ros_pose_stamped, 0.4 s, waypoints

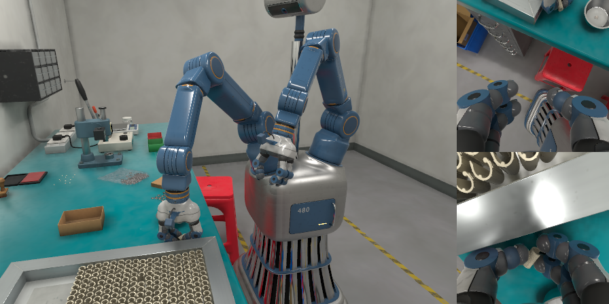R 380 -508 13, 0 0 -100, -41 -91 0, 6, tips 0 -16 107, 16 13 110, -15 12 111. L 338 -248 144, 19 -38 -91, -88 -47 0, 34, tips 0 29 116, 15 -27 117, -15 -27 117. Camera 1087 -560 486, -92 24 -32, 25 97 -1
right_pose: {position: {x: 0.3801, y: -0.5084, z: 0.0134}, orientation: {x: -0.977, y: 0.211, z: -0.002, w: 0.002}}
right_gripper: {position: 0.0059}
right_thumb: {thumb_x: 0.0000, thumb_y: -0.0158, thumb_z: 0.1075}
right_index: {index_x: 0.0155, index_y: 0.0133, index_z: 0.1101}
right_middle: {middle_x: -0.0152, middle_y: 0.0121, middle_z: 0.1106}
left_pose: {position: {x: 0.3383, y: -0.2478, z: 0.1438}, orientation: {x: 0.836, y: -0.504, z: 0.185, w: 0.113}}
left_gripper: {position: 0.0337}
left_thumb: {thumb_x: 0.0000, thumb_y: 0.0291, thumb_z: 0.1161}
left_index: {index_x: 0.0153, index_y: -0.0274, index_z: 0.1169}
left_middle: {middle_x: -0.0153, middle_y: -0.0270, middle_z: 0.1169}

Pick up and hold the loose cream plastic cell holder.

right_pose: {position: {x: 0.3789, y: -0.5091, z: 0.0100}, orientation: {x: -0.977, y: 0.212, z: 0.000, w: 0.001}}
right_gripper: {position: 0.0008}
right_thumb: {thumb_x: 0.0000, thumb_y: -0.0129, thumb_z: 0.1073}
right_index: {index_x: 0.0155, index_y: 0.0100, index_z: 0.1105}
right_middle: {middle_x: -0.0153, middle_y: 0.0089, middle_z: 0.1105}
left_pose: {position: {x: 0.3385, y: -0.2484, z: 0.1436}, orientation: {x: 0.836, y: -0.504, z: 0.184, w: 0.113}}
left_gripper: {position: 0.0340}
left_thumb: {thumb_x: 0.0000, thumb_y: 0.0294, thumb_z: 0.1162}
left_index: {index_x: 0.0153, index_y: -0.0274, index_z: 0.1168}
left_middle: {middle_x: -0.0153, middle_y: -0.0271, middle_z: 0.1169}
